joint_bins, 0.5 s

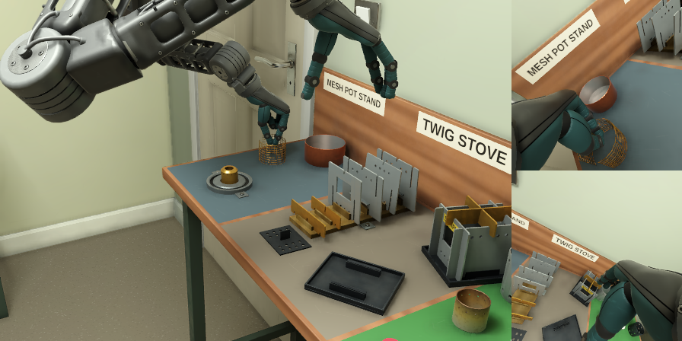R joints -40 32 56 141 62 -82 -2, 301 -465 325, 0 0 -100, 100 0 0, 96, tips 15 -12 123, 21 106 124, 4 106 125, -13 107 122. L joints -4 20 -57 113 -25 -76 63, 319 21 54, -1 1 -100, -100 -1 1, 0, tips 15 -41 124, 18 -52 126, 6 -44 68, -10 -41 61. Torso joints 711. Base. Camera -13 -1239 571, 20 89 -42, 98 -22 0

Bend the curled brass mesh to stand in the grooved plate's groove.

128 128 128 128 128 128 128 255 128 128 128 128 128 128 128 128 128 128 128 128 128 127 128 118 126 136 132 0 128 129 128 128 127 128 128 128 128 128 128 128 128 128 128 128
